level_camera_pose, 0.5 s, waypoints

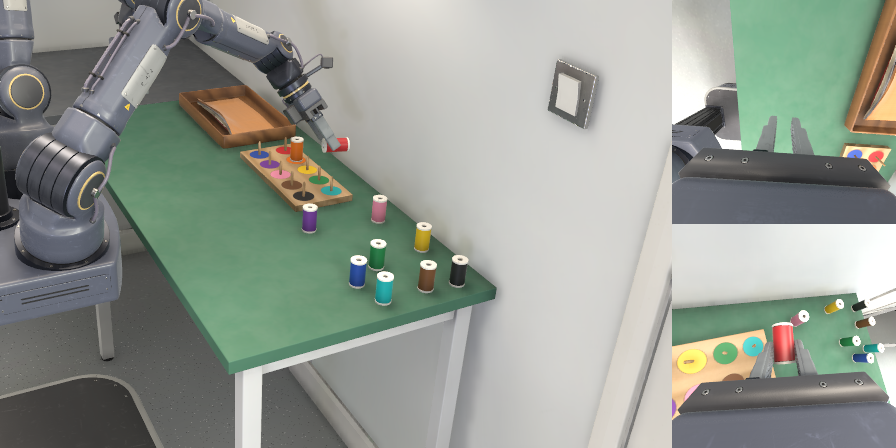R 31 696 1615, 59 79 -18, 28 -40 -87, 29. L -417 685 1846, 0 100 0, 88 0 48, 20. Base. Camera 1617, 3 48 88, 100 -6 0
R508674654559579482528460413029 L396671712500600500588500548020 B500500500

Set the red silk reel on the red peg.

R503672662566575491564439453023
